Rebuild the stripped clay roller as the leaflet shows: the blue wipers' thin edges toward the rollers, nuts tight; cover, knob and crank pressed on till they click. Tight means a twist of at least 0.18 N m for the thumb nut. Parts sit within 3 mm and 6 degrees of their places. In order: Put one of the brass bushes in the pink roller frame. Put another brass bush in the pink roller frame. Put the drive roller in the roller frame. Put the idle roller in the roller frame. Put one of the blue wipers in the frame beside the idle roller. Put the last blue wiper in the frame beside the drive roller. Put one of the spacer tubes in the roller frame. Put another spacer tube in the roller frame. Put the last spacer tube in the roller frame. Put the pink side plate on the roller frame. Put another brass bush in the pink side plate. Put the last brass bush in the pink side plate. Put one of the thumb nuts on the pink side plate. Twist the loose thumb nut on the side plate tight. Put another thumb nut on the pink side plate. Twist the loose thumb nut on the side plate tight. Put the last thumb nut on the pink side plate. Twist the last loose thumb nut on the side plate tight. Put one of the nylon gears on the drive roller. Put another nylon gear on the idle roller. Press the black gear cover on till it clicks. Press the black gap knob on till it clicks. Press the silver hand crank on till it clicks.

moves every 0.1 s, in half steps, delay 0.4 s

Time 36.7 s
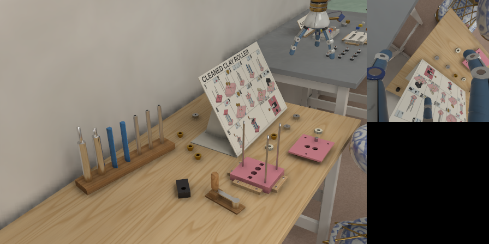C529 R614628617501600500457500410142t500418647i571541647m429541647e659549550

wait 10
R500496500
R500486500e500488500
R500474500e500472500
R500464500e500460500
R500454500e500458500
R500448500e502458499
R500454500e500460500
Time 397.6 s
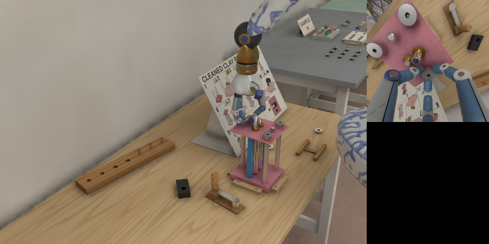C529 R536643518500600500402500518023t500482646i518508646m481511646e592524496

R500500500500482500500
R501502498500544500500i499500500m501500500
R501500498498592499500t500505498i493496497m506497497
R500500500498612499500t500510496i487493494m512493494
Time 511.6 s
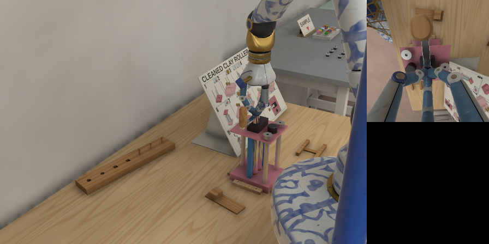C529 R544631509500600500466500594000t500493645i506503644m495503644e566516451

R500420500t500480502i518511502m481512502
R499438502
R500456500
R500476500
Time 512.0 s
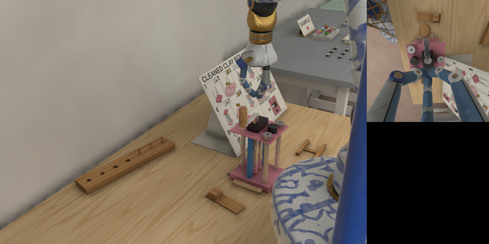C529 R544616508499600501467499594006t500487645i509505644m492504644e570512444

hold
hold
hold
hold
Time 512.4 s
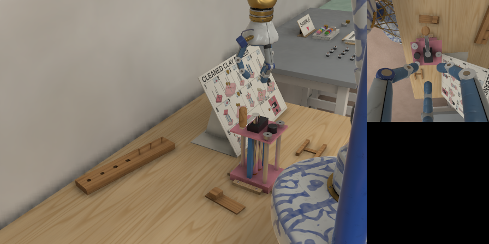C529 R544603508500600500466500594042t500470646i525514646m475515646e573510439

hold
hold
hold
hold
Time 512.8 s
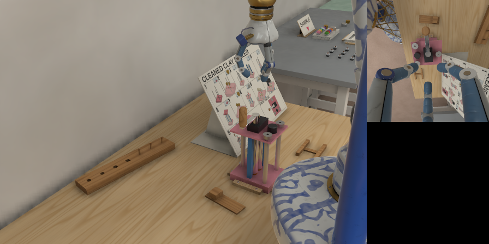C529 R544603509500600500466500594043t500470646i525514646m475515646e573510439

hold
hold
hold
hold
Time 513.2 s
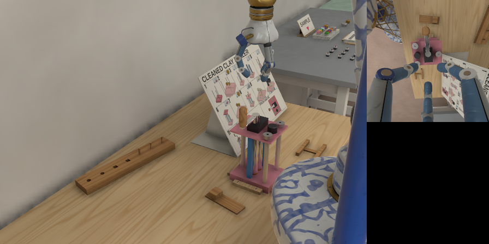C529 R544603509500600500466500594043t500470646i525514646m475515646e573510439

done
